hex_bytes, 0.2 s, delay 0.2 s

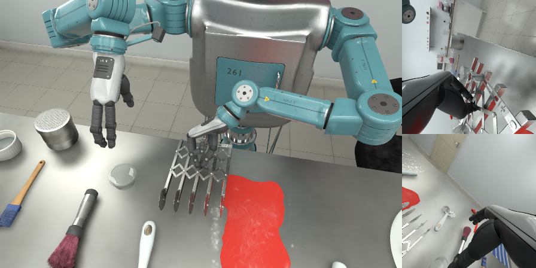R -168 411 410, 0 100 0, -20 0 -98, 96, tips 15 -12 123, 21 106 124, 4 106 125. L -3 616 452, -8 83 -56, 99 1 -14, 0, tips 15 -37 124, 17 -53 126, 6 -45 62. Camera 687, 0 74 67, 100 0 0

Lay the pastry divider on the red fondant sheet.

7FF80080080080080000080080080080080080080080080072A9A48A78007B8787FFF800800800800800800800800800
